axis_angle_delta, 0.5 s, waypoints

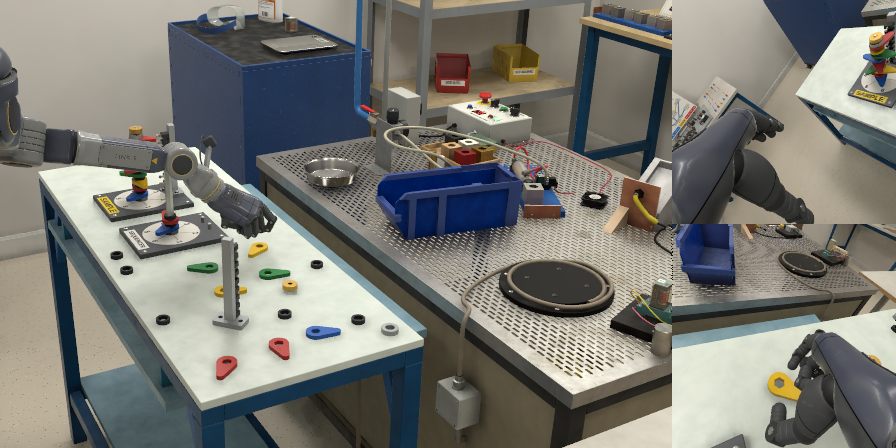R 484 -607 42, 39 -10 -92, -26 -96 0, 28, tips 16 17 106, 16 77 108, 6 43 74, -10 40 66, -21 39 60. L 491 -50 342, 0 0 -100, -100 0 0, 96, tips 15 12 123, 21 -106 124, 4 -106 125, -13 -107 122, -28 -104 102. Base. Camera -1335 -691 886, 91 -5 -41, -5 -100 2

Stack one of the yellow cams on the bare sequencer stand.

right position: 0.1 -2.2 -4.5; rotation: -0.06 -0.10 0.99 2.8; gripper: 2.8; thumb: 0.0 0.2 0.0; index: 0.0 -0.2 0.0; middle: 0.0 0.0 -0.1; ring: 0.0 0.0 -0.1; little: 0.0 0.0 0.0
left position: 0.0 0.0 0.0
base: 0.0 0.0 0.0
